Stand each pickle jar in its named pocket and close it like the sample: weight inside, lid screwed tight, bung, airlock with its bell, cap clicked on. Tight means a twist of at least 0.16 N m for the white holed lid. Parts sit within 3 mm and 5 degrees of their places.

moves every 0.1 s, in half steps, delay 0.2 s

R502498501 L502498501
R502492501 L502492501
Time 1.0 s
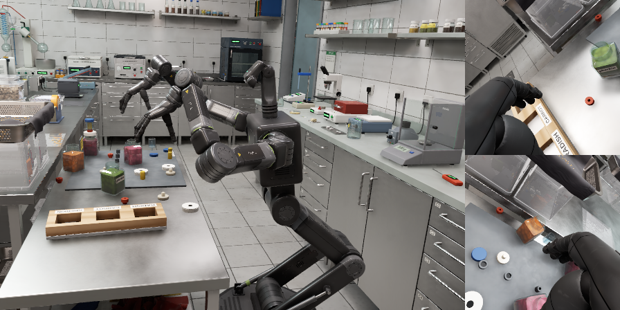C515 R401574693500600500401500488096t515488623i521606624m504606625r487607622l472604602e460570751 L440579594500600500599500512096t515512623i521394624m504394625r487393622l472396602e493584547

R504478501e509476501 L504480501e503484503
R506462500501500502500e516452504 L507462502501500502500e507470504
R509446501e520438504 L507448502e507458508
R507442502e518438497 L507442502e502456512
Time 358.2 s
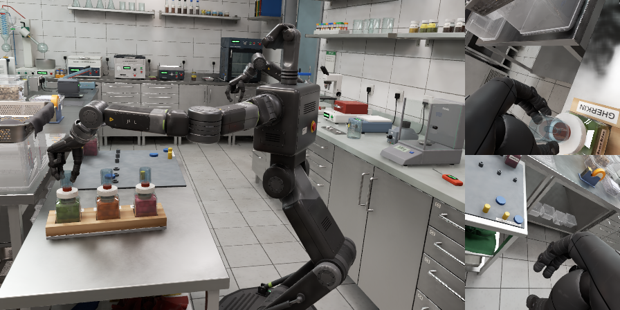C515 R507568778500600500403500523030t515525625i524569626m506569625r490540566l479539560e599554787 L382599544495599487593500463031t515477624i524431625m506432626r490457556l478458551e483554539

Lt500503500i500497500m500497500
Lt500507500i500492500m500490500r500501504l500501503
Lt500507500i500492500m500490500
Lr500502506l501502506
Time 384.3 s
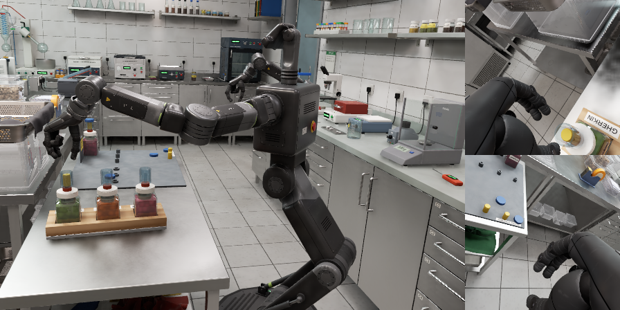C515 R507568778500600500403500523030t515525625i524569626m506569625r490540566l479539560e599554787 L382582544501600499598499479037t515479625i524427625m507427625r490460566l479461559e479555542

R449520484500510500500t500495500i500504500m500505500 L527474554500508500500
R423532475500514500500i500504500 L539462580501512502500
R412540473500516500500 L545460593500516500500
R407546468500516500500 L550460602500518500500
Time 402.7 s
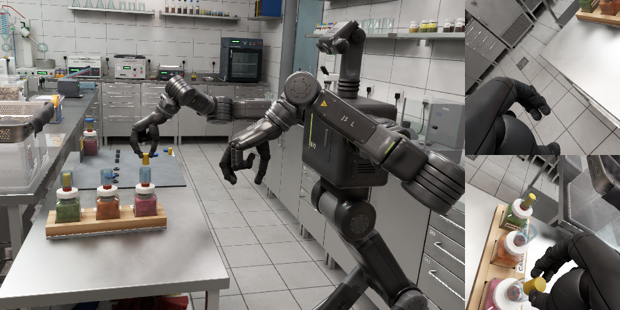C515 R438583561501600500400501503014t515531625i525559626m506562625r490541561l478540556e492559630 L511568466500600500600500499037t515479625i524427625m507427625r490460566l479461559e599555436

hold
hold
R499504502
R499510502
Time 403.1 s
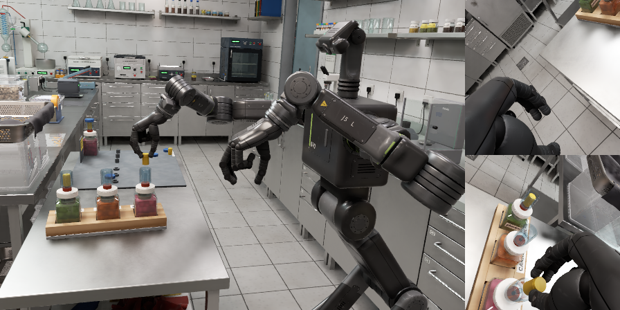C515 R438583561501600500400501503014t515531625i525559626m506562625r490541561l478540556e492559630 L511568466500600500600500499037t515479625i524427625m507427625r490460566l479461559e599555436

R499514502
R501510504
R501508504
R501510504
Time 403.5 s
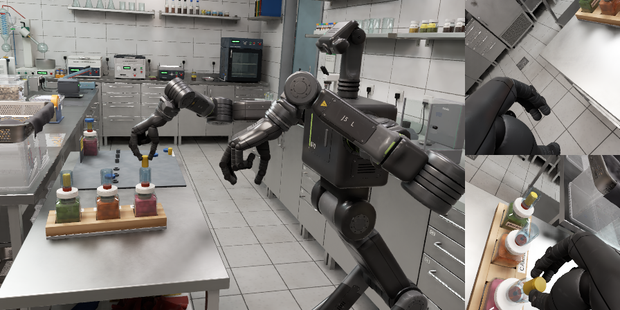C515 R437586561501600500400501503014t515531625i525559626m506562625r490541561l478540556e492560630 L511568466500600500600500499037t515479625i524427625m507427625r490460566l479461559e599555436

R501516504
R501522504
R502522501
R502520501
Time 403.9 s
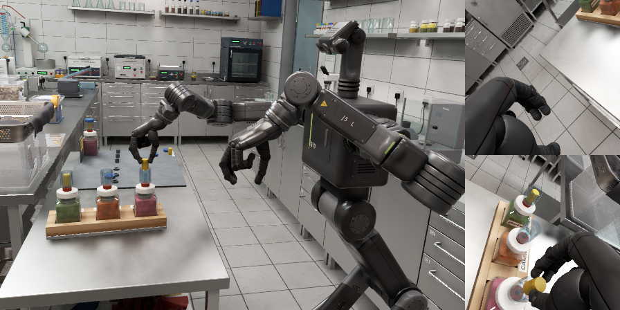C515 R437589561501600500400501503014t515531625i525559626m506562625r490541561l478540556e492561631 L511568466500600500600500499037t515479625i524427625m507427625r490460566l479461559e599555436

hold
R501504504
R501498504
hold
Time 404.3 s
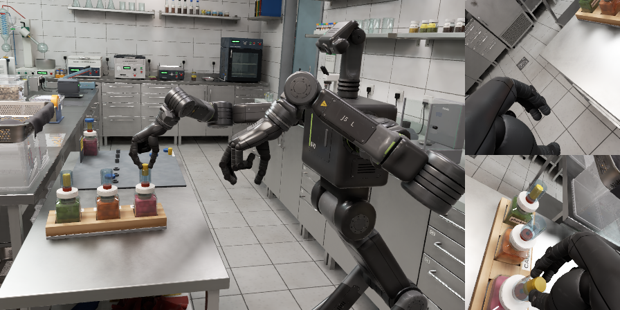C515 R437592561501600500400501503014t515531625i525559626m506562625r490541561l478540556e492563631 L511568466500600500600500499037t515479625i524427625m507427625r490460566l479461559e599555436

hold
hold
hold
hold
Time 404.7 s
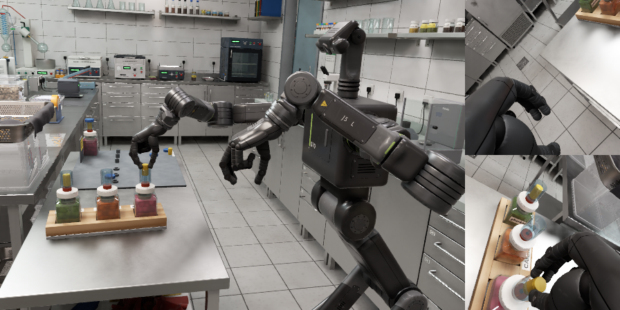C515 R437592561501600500400501503014t515531625i525559626m506562625r490541561l478540556e492563632 L511568466500600500600500499037t515479625i524427625m507427625r490460566l479461559e599555436

hold
hold
hold
hold
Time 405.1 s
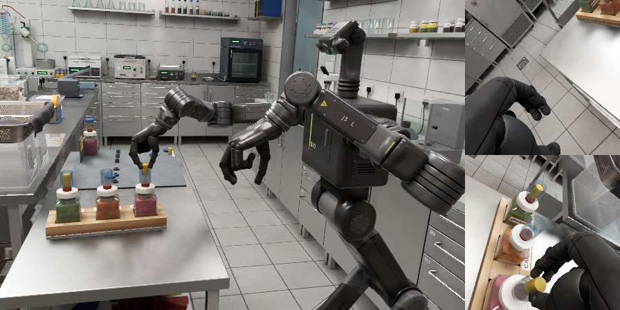C515 R437592561501600500400501503014t515531625i525559626m506562625r490541561l478540556e492563632 L511568466500600500600500499037t515479625i524427625m507427625r490460566l479461559e599555436

hold
hold
Ri499497499l500500499
Rt500503500i500499500m500499500
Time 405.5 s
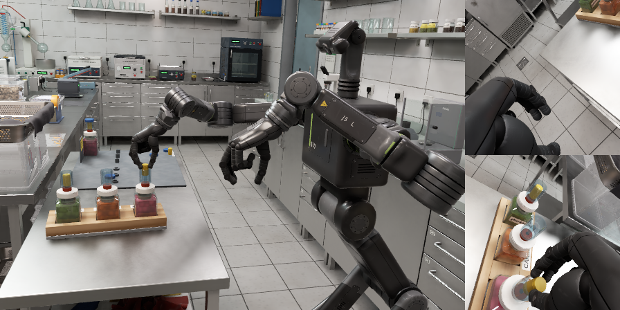C515 R437592561501600500400501503014t515531625i525559626m506562625r490541561l478540556e492563632 L511568466500600500600500499037t515479625i524427625m507427625r490460566l479461559e599555436

Rt500499500i500501500m500501500l500500501
Rl500500501
Rt500498500i500502500m500502500
Rt500498500i500502500m500503500
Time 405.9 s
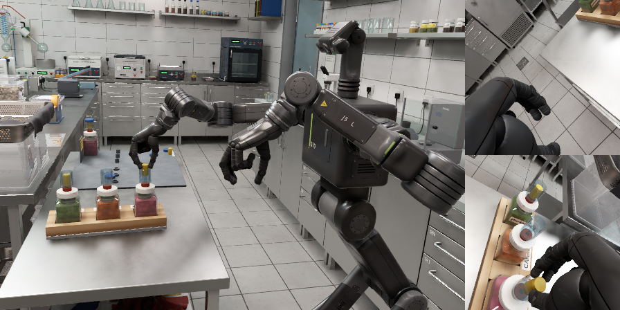C515 R437592561501600500400501503016t514530625i525560626m506563625r490541561l478540556e492563632 L511568466500600500600500499037t515479625i524427625m507427625r490460566l479461559e599555436

Rt500496500i500504500m500504500
Rt501492499i500513499m500509500r500500502l501500501
Rt501492499i499512499l501500502
Ri499508500m500504500r500500502
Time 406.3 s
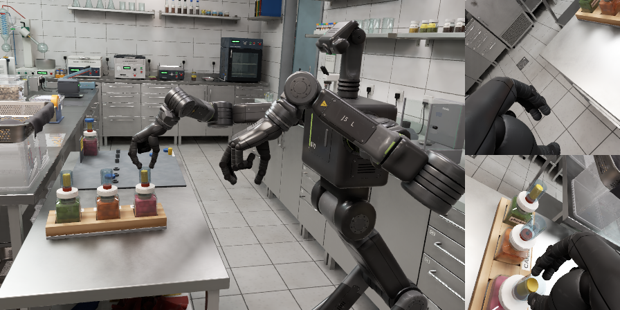C515 R437592561501600500400501503023t514527625i525563626m506567625r490541561l478540556e492563632 L511568466500600500600500499037t515479625i524427625m507427625r490460566l479461559e599555436

Rt500498500i499502500r500500502l500500502
Rr500500502
Ri500499500r500500502
Rl500499501
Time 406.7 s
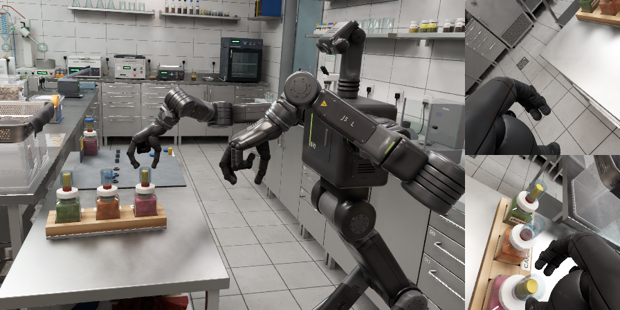C515 R437592561501600500400501503038t515520624i524573625m506573625r490541564l478540559e492563632 L511568466500600500600500499037t515479625i524427625m507427625r490460566l479461559e599555436

hold
R501490504
R501478504l501500500
R501458502
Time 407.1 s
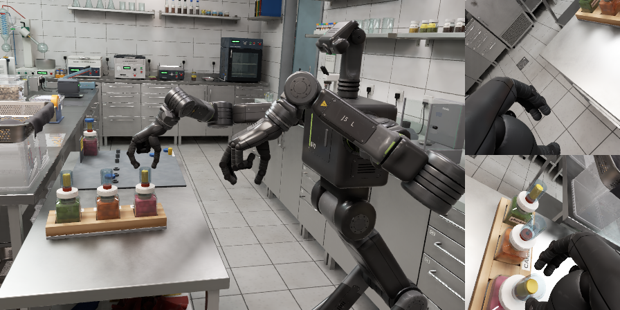C515 R437592561501600500400501503037t515520624i524573625m506573625r490541566l478539560e492563632 L511568466500600500600500499037t515479625i524427625m507427625r490460566l479461559e599555436

R502440501
R502448501
R502472501
hold
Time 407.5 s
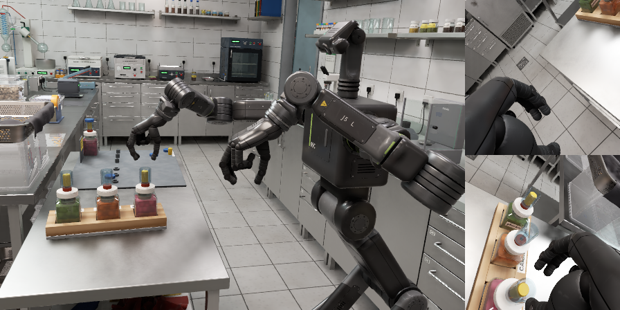C515 R437584561501600500400501503037t515520624i524573625m506573625r490541566l479539560e492559631 L511568466500600500600500499037t515479625i524427625m507427625r490460566l479461559e599555436

hold
R501498504
hold
hold
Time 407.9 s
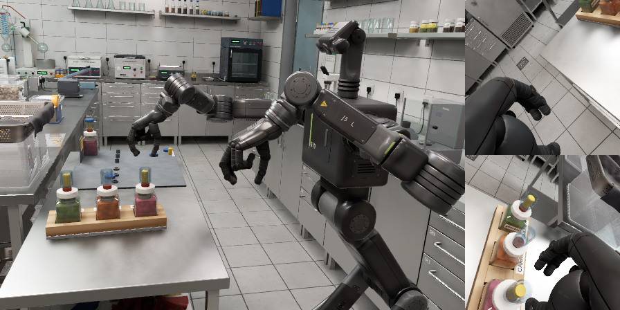C515 R437582561501600500400501503037t515520624i524573625m506573625r490541566l479539560e492557630 L511568466500600500600500499037t515479625i524427625m507427625r490460566l479461559e599555436

hold
hold
hold
hold
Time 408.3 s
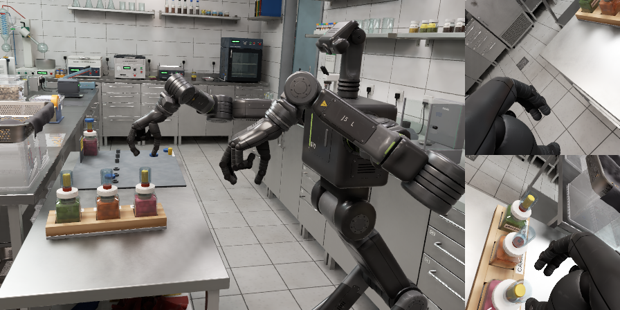C515 R437582561501600500400501503037t515520624i524573625m506573625r490541566l479539560e492557630 L511568466500600500600500499037t515479625i524427625m507427625r490460566l479461559e599555436

hold
hold
hold
R498498501i500501500m500501500
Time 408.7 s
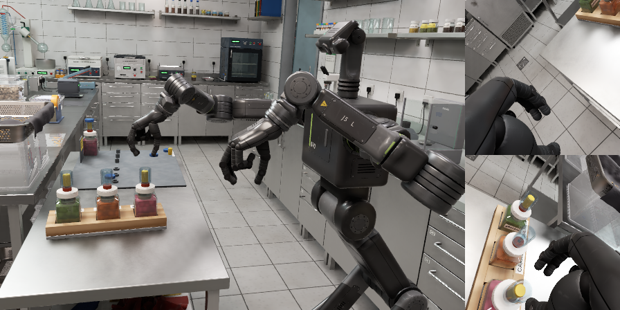C515 R437582561501600500400501503037t515520624i524573625m506573625r490541566l479539560e492557630 L511568466500600500600500499037t515479625i524427625m507427625r490460566l479461559e599555436

R480500496t500499500
R459502490498500501500
R447510485
R449518484499498502500e501508462
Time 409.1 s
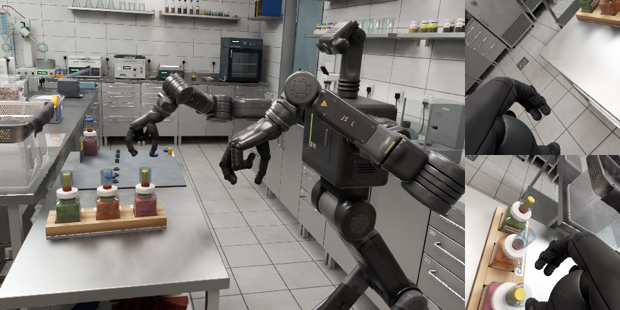C515 R435582560501600500400501503038t515520624i524574625m506573625r490541566l479539560e491557629 L512568466500600499600500499037t515479625i524427625m507427625r490460566l479461559e599555436

R468516491
hold
hold
hold
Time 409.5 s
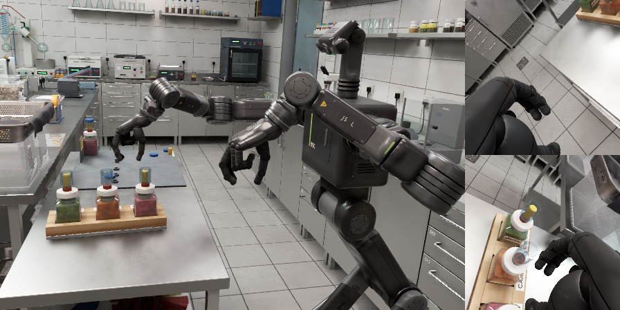C515 R426586557501600500400501502039t515520624i524574625m506574625r490541566l479539560e492558623 L511568466500600500600500499037t515479625i524427625m507427625r490460566l479461559e599555436

R501498504
hold
hold
hold
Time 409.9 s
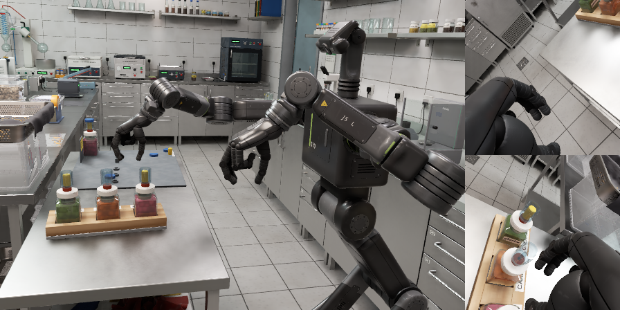C515 R426585558500600500400500502039t515520624i524574625m506574625r490541566l479539560e492558623 L512568466500600499600500499037t515479625i524427625m507427625r490460566l479461559e599555436

B501496498
B502489493
B502480488
B503472484
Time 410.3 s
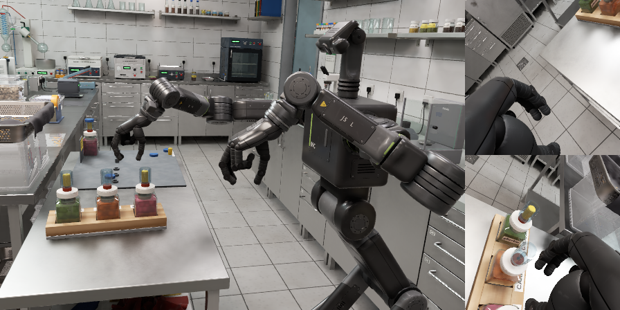C515 R426585558500600500400500503039t515520624i524574625m506574625r490541566l479539560e491558623 L511568467500600500600500499037t515479625i524427625m507427625r490460566l479461559e598555436

B505464480
B506457475
B506450471
B506445468
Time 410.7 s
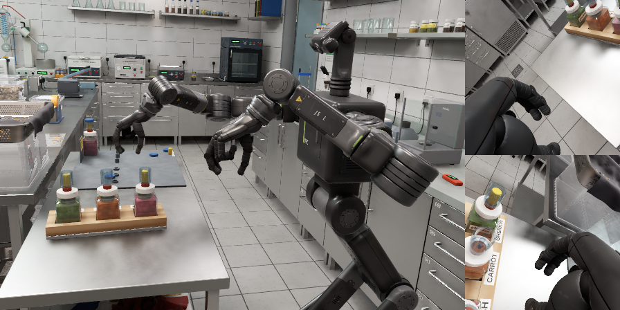C515 R420585580500600500400500508039t515520624i524574625m506574625r490541566l479539560e490558639 L501568484500600500600500493037t515479625i524427625m507427625r490460566l479461559e587555447

B507440466
B507436463
B507433461
B508431460
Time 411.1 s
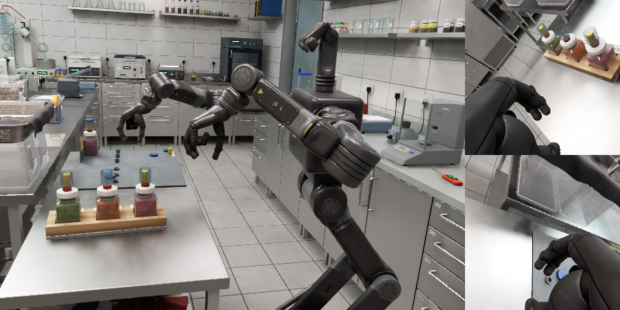C515 R414585620500600500402500518039t515520624i524574625m506574625r490541566l479539560e489558670 L484568517500600500599500483037t515479625i524427625m507427625r490460566l479461559e568555469

B508430460
B508429459
B507429459
B507431460
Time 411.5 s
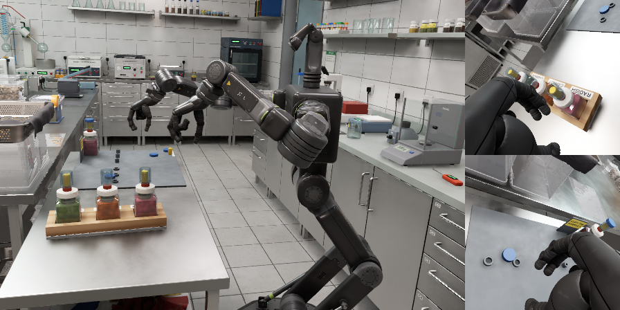C515 R411586669500600500404500529039t515520624i524574625m506574625r490541566l479539560e492558710 L469568558500600500596500472037t515479625i524427625m507427625r490460566l479461559e547555501

B507434462
B507438464
B507443467
B507448470
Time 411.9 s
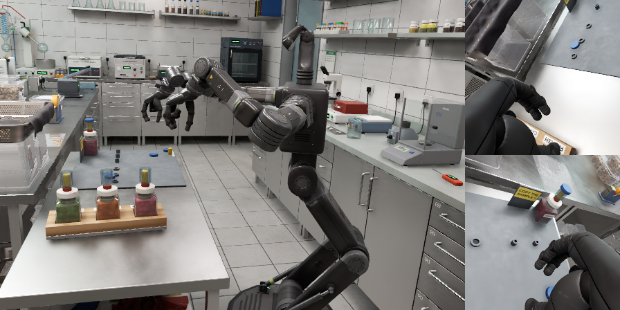C515 R415585718500600499409500540039t515520624i524574625m506574625r490541566l479539560e499558748 L459568601499600500592500461037t515479625i524427625m507427625r490460566l479461559e530555534

B506455474
B505461477
B504469482
B503477487
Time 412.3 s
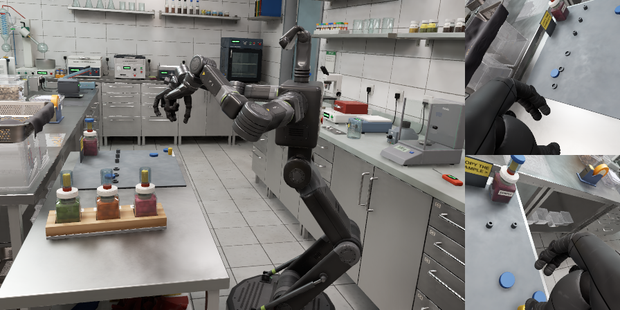C515 R421586753500600499412500548039t515520624i524574625m506574625r490541566l479539560e508558778 L454568633500600499588500453037t515479625i524427625m507427625r490460566l479461559e519555562

B502485491
hold
hold
hold
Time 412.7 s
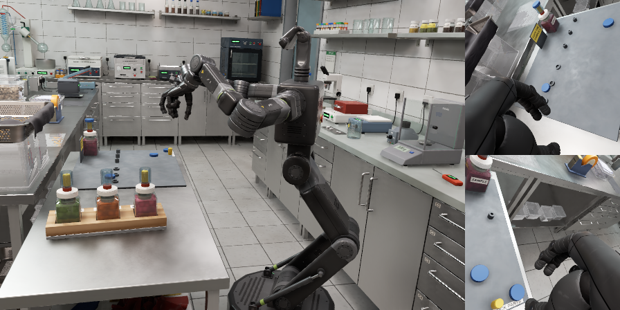C515 R424585768500600499414500551039t515520624i524574625m506574625r490541566l479539560e513558791 L454568646499600499586500450037t515479625i524427625m507427625r490460566l479461559e515555575

hold
hold
hold
hold
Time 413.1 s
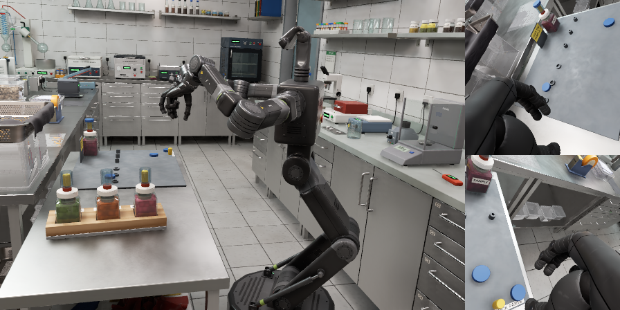C515 R424585766500600500414500551039t515520624i524574625m506574625r490541566l479539560e513558791 L453568645499600500586500450037t515479625i524427625m507427625r490460566l479461559e514555575

hold
hold
hold
hold
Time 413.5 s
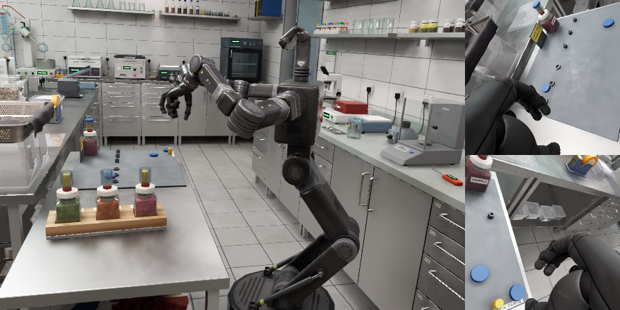C515 R424585767500600499414500551039t515520624i524574625m506574625r490541566l479539560e513558791 L453568645499600500586500450037t515479625i524427625m507427625r490460566l479461559e514555576

R503498503
hold
hold
hold
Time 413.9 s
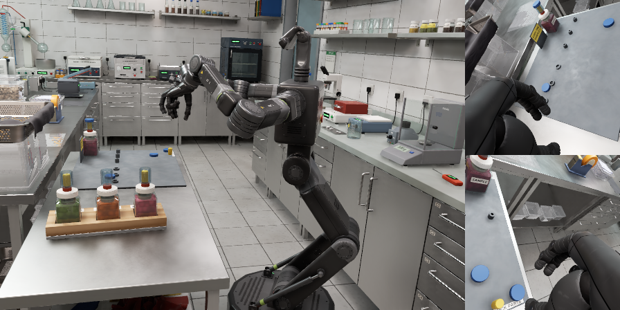C515 R424585767500600500414500551039t515520624i524574625m506574625r490541566l479539560e513558791 L453568645499600500586500450037t515479625i524427625m507427625r490460566l479461559e514555575

hold
hold
hold
hold
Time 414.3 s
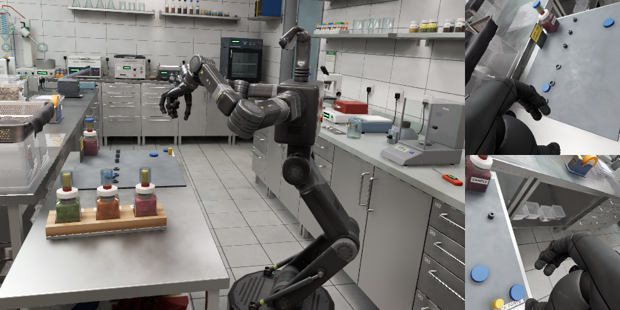C515 R424585767500600500414500551039t515520624i524574625m506574625r490541566l479539560e513558791 L453568645499600500586500450037t515479625i524427625m507427625r490460566l479461559e514555575

hold
hold
hold
hold
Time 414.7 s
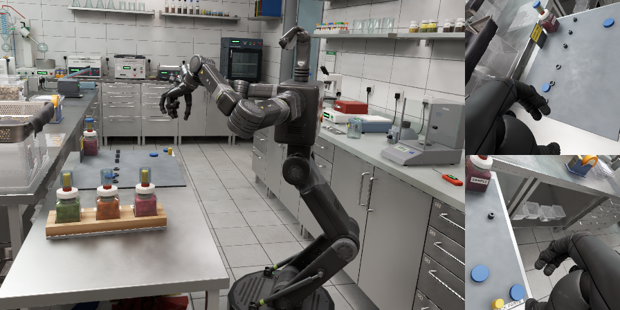C515 R424585767500600500414500551039t515520624i524574625m506574625r490541566l479539560e513558791 L453568645499600500586500450037t515479625i524427625m507427625r490460566l479461559e514555575

hold
R502502501
R505528503
R506560505
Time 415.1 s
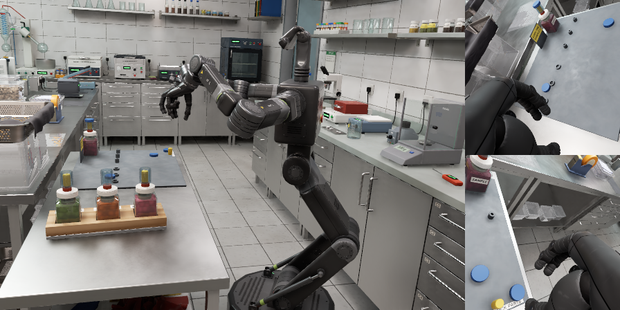C515 R424585767500600500414500551039t515520624i524574625m506574625r490541566l479539560e513558791 L453568645499600500586500450037t515479625i524427625m507427625r490460566l479461559e514555575

R509592508
R507606510500502500500
R509616508
R508616506
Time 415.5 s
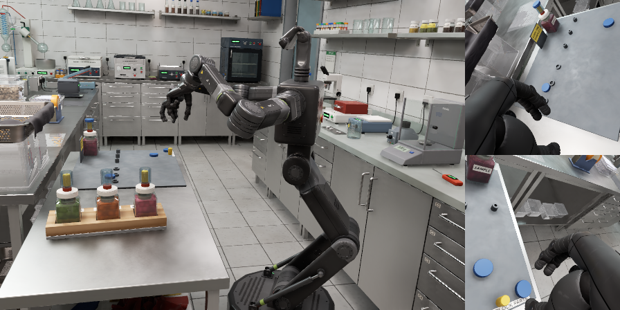C515 R425599768500600500414500551039t515520624i524574625m506574625r490541566l479539560e515563793 L453568645499600500586500450037t515479625i524427625m507427625r490460566l479461559e514555575

R508602506e514556498
R506582506
R506548505
R505518503
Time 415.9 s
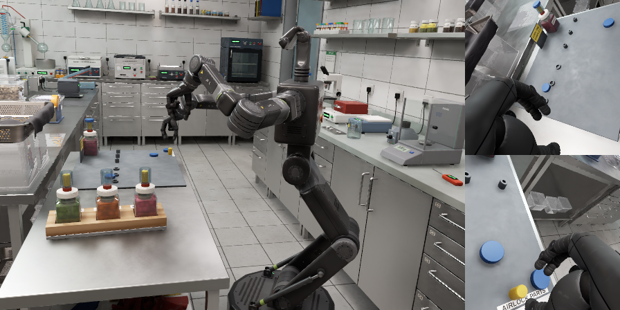C515 R426621769500600500415500552039t515520624i524574625m506574625r490541566l479539560e517574794 L453568645499600500586500450037t515479625i524427625m507427625r490460566l479461559e514555575

hold
hold
hold
hold
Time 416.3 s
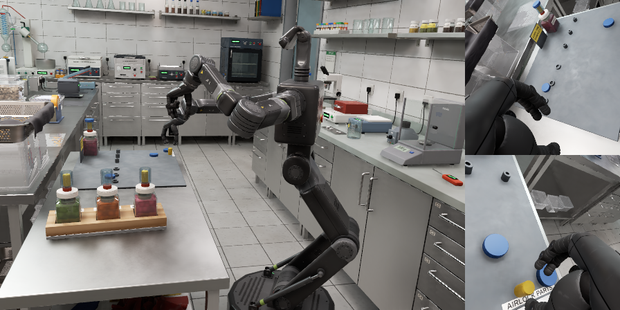C515 R426625769500600500415500552039t515520624i524574625m506574625r490541566l479539560e518578793 L453568645499600500586500450037t515479625i524427625m507427625r490460566l479461559e514555575

hold
hold
hold
hold
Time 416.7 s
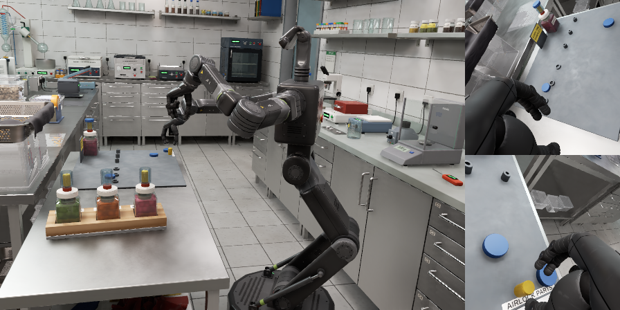C515 R426625769500600500415500552039t515520624i524574625m506574625r490541566l479539560e518578793 L453568645499600500586500450037t515479625i524427625m507427625r490460566l479461559e514555575

hold
hold
hold
hold
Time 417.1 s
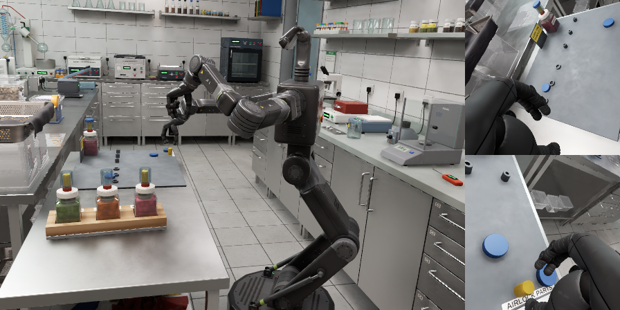C515 R426625769500600500415500552039t515520624i524574625m506574625r490541566l479539560e518578793 L453568645499600500586500450037t515479625i524427625m507427625r490460566l479461559e514555575

hold
hold
hold
hold
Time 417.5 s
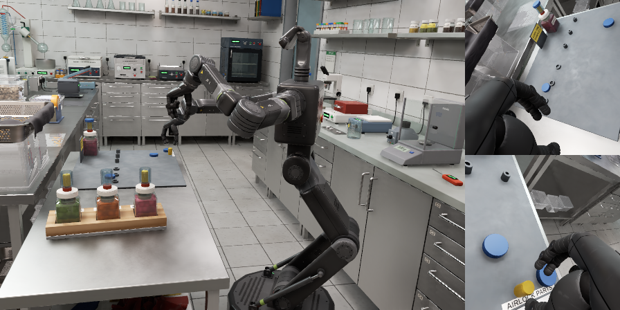C515 R426625769500600500415500552039t515520624i524574625m506574625r490541566l479539560e518578793 L453568645499600500586500450037t515479625i524427625m507427625r490460566l479461559e514555575

R502516501502502499500
R501532504
R503540503
R502530501
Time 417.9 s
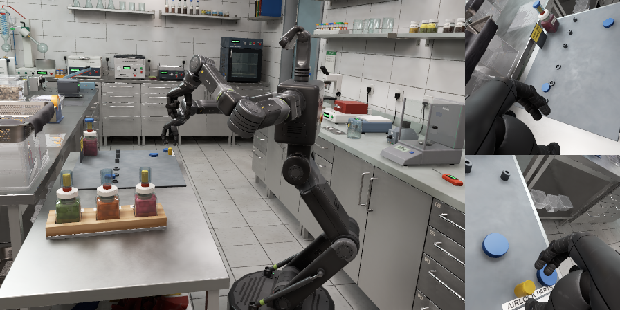C515 R426626769500600500415500552039t515520624i524574625m506574625r490541566l479539560e518578793 L453568645499600500586500450037t515479625i524427625m507427625r490460566l479461559e514555575

R502516499
R502504501501500502500
hold
R502498501
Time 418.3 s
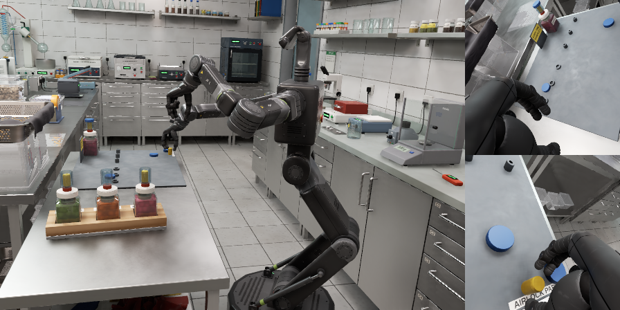C515 R426632769501600501415500553039t515520624i524574625m506574625r490541566l479539560e519580792 L453568645499600500586500450037t515479625i524427625m507427625r490460566l479461559e514555575

hold
hold
hold
hold
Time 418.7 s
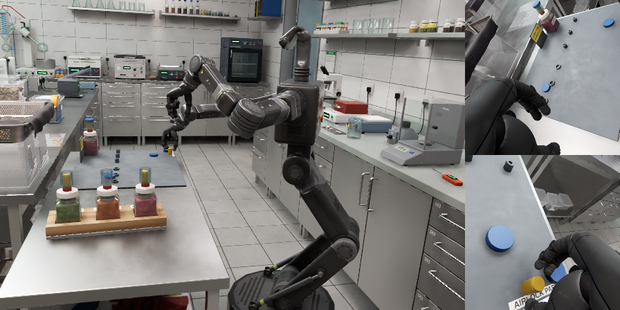C515 R426632769500600501415499553039t515520624i524574625m506574625r490541566l479539560e519581792 L453568645499600500586500450037t515479625i524427625m507427625r490460566l479461559e514555575

hold
hold
hold
Rt500505500i500495500m500495500
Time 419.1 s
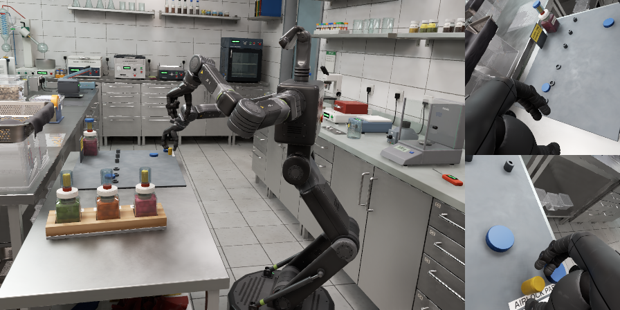C515 R426632769500600501415499553039t515520624i524574625m506574625r490541566l479539560e519581792 L453568645499600500586500450037t515479625i524427625m507427625r490460566l479461559e514555575

hold
Ri500495500m500495500
Rt500504500i500495500m500495500
Ri500495500m500495500
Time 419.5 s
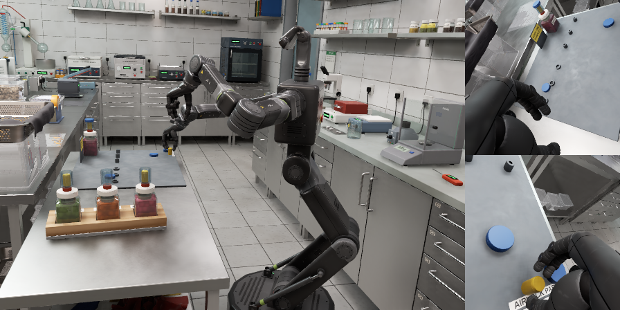C515 R426632769500600501415499553032t515523624i524570625m506570625r490541566l479539560e519581792 L453568645499600500586500450037t515479625i524427625m507427625r490460566l479461559e514555575

Rt500504500i500495500m500495500
Rt500504500i500494500m500495500
Rt500504500i500494500m500495500
Rt500504500i500494500m500495500
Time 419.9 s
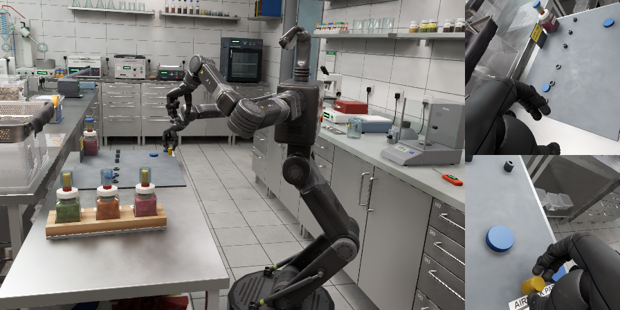C515 R426632769500600501415499553020t515528624i524563626m506563625r490541566l479539560e519581792 L453568645499600500586500450037t515479625i524427625m507427625r490460566l479461559e514555575

Rt500499500i500499500m500495500
Rt500504499i499498499m500499499
Rt500506499i499498499r500500498l500500498
Rt500507499i500496499m500499499r500500497
